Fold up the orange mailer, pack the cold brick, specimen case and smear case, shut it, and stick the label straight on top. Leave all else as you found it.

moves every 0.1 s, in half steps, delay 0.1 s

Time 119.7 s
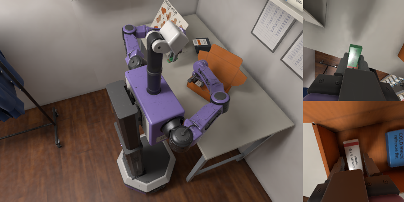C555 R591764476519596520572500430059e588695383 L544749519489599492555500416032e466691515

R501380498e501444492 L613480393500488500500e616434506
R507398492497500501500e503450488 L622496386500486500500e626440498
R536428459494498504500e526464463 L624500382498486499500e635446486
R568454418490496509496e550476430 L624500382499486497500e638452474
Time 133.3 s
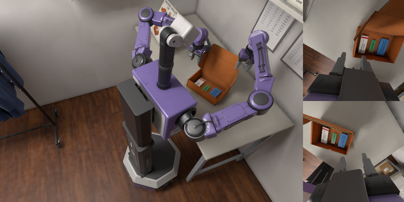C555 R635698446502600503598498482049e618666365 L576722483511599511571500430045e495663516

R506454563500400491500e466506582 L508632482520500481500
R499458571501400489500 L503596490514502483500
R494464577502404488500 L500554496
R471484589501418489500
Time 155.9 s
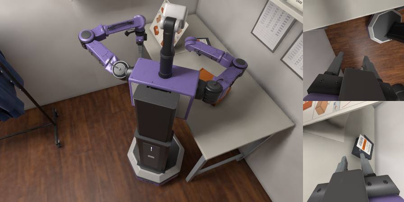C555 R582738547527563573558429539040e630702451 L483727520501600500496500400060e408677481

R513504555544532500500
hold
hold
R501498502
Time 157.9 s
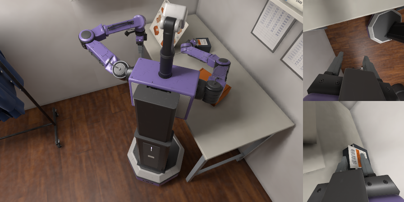C555 R593751573547537580557418504040e612710461 L483727520501600500496500400060e408677481

R500500500500500500460
hold
hold
hold
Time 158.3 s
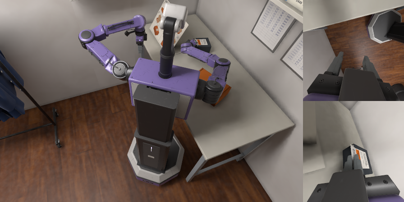C555 R593750573548536580556417503003e612710462 L483727520501600500496500400060e408677481

hold
hold
R496514499
R496504499
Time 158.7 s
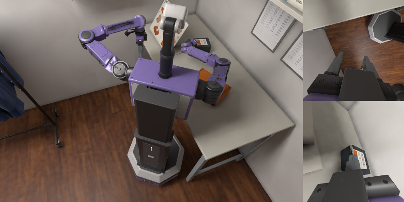C555 R593749573548534580555417502000e612710462 L483727519501600500496500400060e408677481

R498490501
R502470499
R504450501
R504430501500500494500e511476501
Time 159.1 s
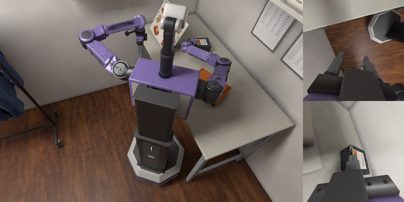C555 R594747573548536580556417504000e613709461 L483727520500600500496500400060e408678481

R499424498501500485500e508476499
R490424484501500478500e508480499
R482428472501500478500
R484450472501500485500
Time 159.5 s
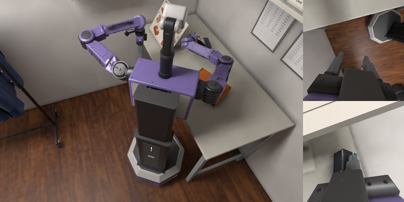C555 R593736572550532581550414504000e615705461 L483727520501600500496500400060e408678481

R489470480
R497490492
hold
hold
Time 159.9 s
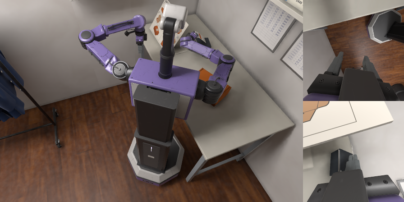C555 R591730569551529581546411503000e616703461 L483727520501600500496500400060e408678481

hold
hold
hold
hold
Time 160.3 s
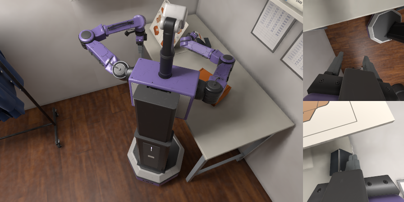C555 R591731569551529581546411503000e616703461 L483727520501600500496500400060e408678481

hold
B499500497
B495500489
R499500498 B490500476
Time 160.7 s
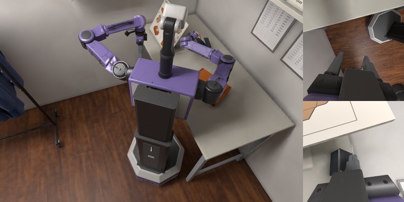C555 R592731569552529580546411503000e616703461 L483727520501600500495500400060e409678481

B485500464
R502498495 L503498497 B480501452
R505498496 L504498498 B475501442
B471502432
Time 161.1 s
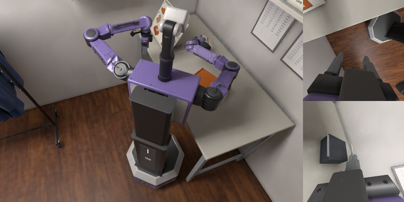C555 R608731553560529574546411498000e620703446 L495727517501600500484500401060e415678486

R503498496 B468502427
L501498497 B466502420
B465502418
B465503415
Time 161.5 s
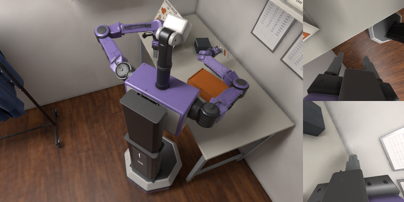C555 R633731519574529560544411489000e622703413 L515727507500600500464500407060e429677493

B465503416
B466503420
B468502426
B472502433
